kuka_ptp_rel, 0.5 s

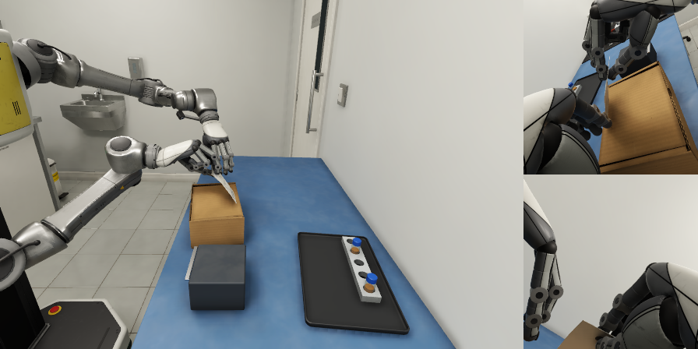R joints 25 12 -47 105 -45 -61 68, 663 -6 179, 74 8 -67, 67 0 74, 0, tips 17 43 134, 25 54 135, 6 57 135, -11 47 60. L joints 52 53 -53 109 74 -52 -1, 651 127 140, 5 -9 -99, -47 87 -10, 104, tips 9 10 133, 25 -112 135, 6 -113 135, -11 -113 131. Torso joints 789. Base. Camera 750 -716 480, 6 91 -40, 100 -5 4

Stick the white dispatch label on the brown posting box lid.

R: PTP_REL {A1 -3.89, A2 0.85, A3 -2.85, A4 -0.83, A5 -5.79, A6 -0.28, A7 6.20}
L: PTP_REL {A1 0.30, A2 -4.78, A3 -2.09, A4 -2.38, A5 -4.55, A6 0.46, A7 2.41}
